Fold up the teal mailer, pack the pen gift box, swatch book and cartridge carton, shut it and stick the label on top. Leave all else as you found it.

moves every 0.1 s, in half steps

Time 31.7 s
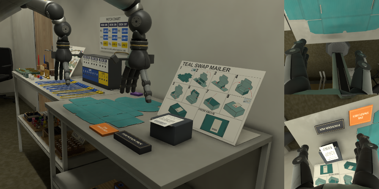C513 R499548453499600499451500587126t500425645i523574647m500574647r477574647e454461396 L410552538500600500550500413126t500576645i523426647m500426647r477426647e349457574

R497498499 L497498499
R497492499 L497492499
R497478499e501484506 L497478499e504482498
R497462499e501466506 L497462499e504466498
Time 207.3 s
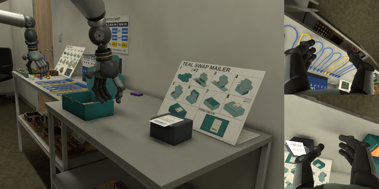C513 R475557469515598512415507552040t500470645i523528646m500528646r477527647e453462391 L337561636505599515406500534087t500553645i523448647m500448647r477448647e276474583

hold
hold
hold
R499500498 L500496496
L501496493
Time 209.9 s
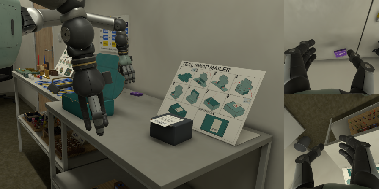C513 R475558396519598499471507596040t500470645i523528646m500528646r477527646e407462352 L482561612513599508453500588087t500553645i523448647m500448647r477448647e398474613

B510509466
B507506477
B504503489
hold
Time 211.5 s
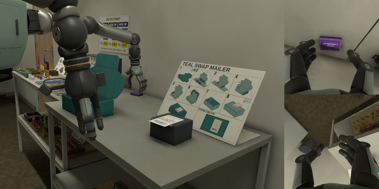C513 R472558390519598498477507597040t500470645i523528646m500528646r477527646e402462351 L495580641508599508420502560087t500553645i523448647m500448647r477448647e424486604

L496504497502500499500
hold
L496496497
L498500496
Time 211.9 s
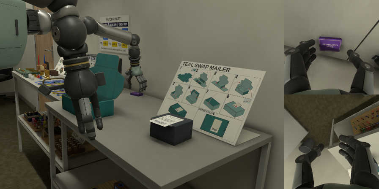C513 R472558390519598498477507597040t500470645i523528646m500528646r477527646e402462351 L495580641509599509420502560087t500553645i523448647m500448647r477448647e424487604

L499516494500498500500
L500530491
L501534493
L499528498
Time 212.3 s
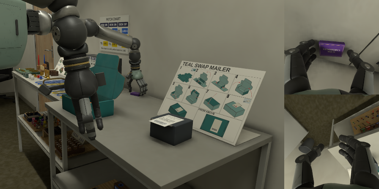C513 R472558390519598498477507597040t500470645i523528646m500528646r477527646e402462351 L496586640508599509420501560087t500553645i523448647m500448647r477448647e425490603

L497514499
L496502497
hold
hold
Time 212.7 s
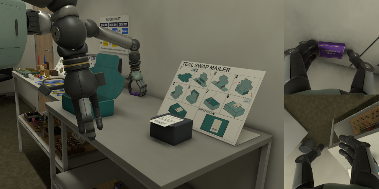C513 R472558390519598498477507597040t500470645i523528646m500528646r477527646e402462351 L496587640509599508420502559087t500553645i523448647m500448647r477448647e425491603

hold
Lt500497500i500502500m500502500r500501500
Lt500493500i500505500m500505500r500505500
Lt500494500i500505500
Lt500497500i500506500m500505500r500505500
Lt500499500m500505500r500505500
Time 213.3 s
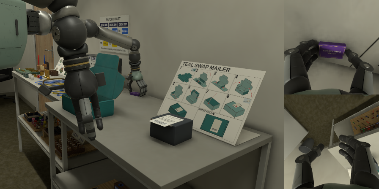C513 R472558390519598498477507597040t500470645i523528646m500528646r477527646e402462351 L496587639509599508420502559078t500548645i523450646m500453647r477453647e425491603

Li500506501m500505500r500505500
Lt500498500i500506501m500505500r500505500
Lt500497500m500505500r500505500
Lm500505500r500505500
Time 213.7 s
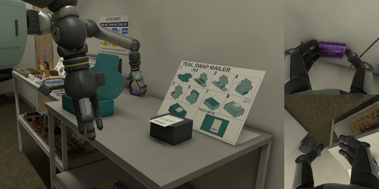C513 R472558390519598498477507597040t500470645i523528646m500528646r477527646e402462351 L496587639509599508420503559071t500547645i523451646m500458647r477458647e425491603

Lt500497500m500505500r500505500
Lt500497500m500505500r500505500
Lt500502500m500501500r500501500
Lt500500499i500501500
Lt500496500i500502500m500501500r500501500
Lt500492499i500504500m500503499r500504499
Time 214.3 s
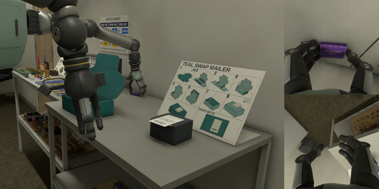C513 R472558390519598498477507597040t500470645i523528646m500528646r477527646e402462351 L496587639509599508420502559068t500547645i523451646m500461647r477461647e425491603

Lt500490499i500506500m500505499r500505499
hold
Lt500491500i500507501m500506500r500506500
Lt500491500i500507501m500507500r500507500
Lm500508500r500508500
Lr500508499
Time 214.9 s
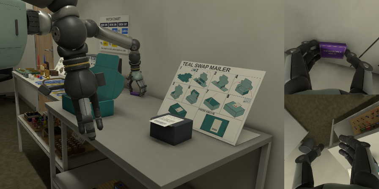C513 R472558390519598498477507597040t500470645i523528646m500528646r477527646e402462351 L496587639509599508420503559065t500544645i523454646m500461647r477462647e425491603

L496498500
L494478501
L496452500i500502500m500507499
L498420496i500501499r500506499
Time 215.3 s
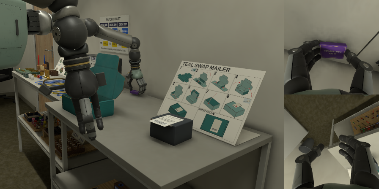C513 R472558391519598498477507597040t500470645i523528646m500528646r477527646e402462351 L496583640509599508420502560065t500545645i523458647m500462647r477462647e424488604

L498400492
L495402467
L493420441
L492450417e479474513
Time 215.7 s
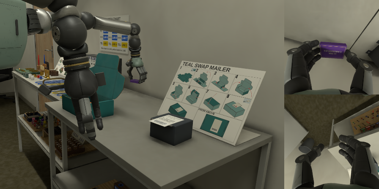C513 R472558390519598498477507597040t500470645i523528646m500528646r477527646e402462351 L495563633509599509420502560065t500545645i523459646m500462647r477462647e419479607

L489480403e487486509
L490494395e491492504
L490496395
L491492397
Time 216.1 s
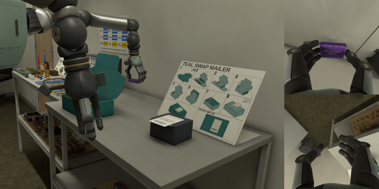C513 R472558390519598498477507597040t500470645i523528646m500528646r477527646e402462351 L494561612509599510420501560065t500545645i523459646m500462647r477462647e416477609

L491492402e514486488
L491496424e515478486
L495496449
L496498473
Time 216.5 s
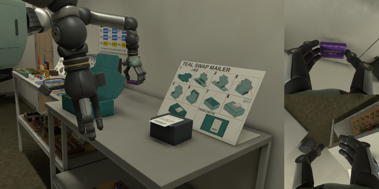C513 R472558390519598498477507597040t500470645i523528646m500528646r477527646e402462351 L492560596509599510420501560065t500545645i523459646m500462647r477462647e417474608

hold
hold
hold
hold
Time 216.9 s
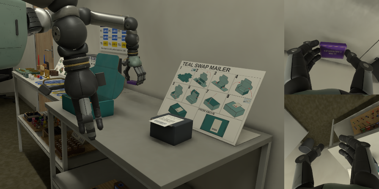C513 R472558390519598498477507597040t500470645i523528646m500528646r477527646e402462351 L492560595508599509420501560065t500545645i523459646m500462647r477462647e418474607

hold
L499498498
hold
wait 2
B500499502
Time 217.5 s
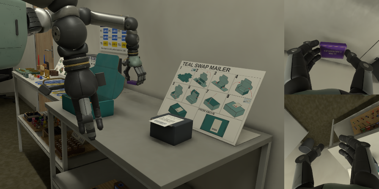C513 R472558390519598498477507597040t500470645i523528646m500528646r477527646e402462351 L493560595508599509420501560065t500545645i523459646m500462647r477462647e418474607

B498497509
B495494521
L497496499499498498500 B491490532
B489487542
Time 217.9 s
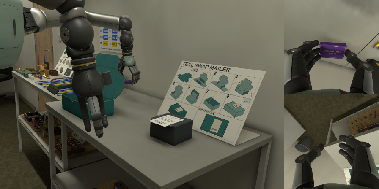C513 R476558397519598499470507595040t500470645i523528646m500528646r477527646e406462352 L482560602508599509415502553065t500545645i523459646m500462647r477462647e408474609

B487484551
B485482560
B484479567
B483478572
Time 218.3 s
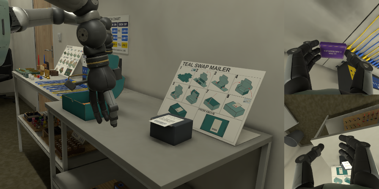C513 R481557415519598503453507588040t500470645i523528646m500528646r477527646e421462357 L449560618506599511407502537065t500545645i523459646m500462647r477462647e378474611

B482476576
B481475579
B481475580
B481476578
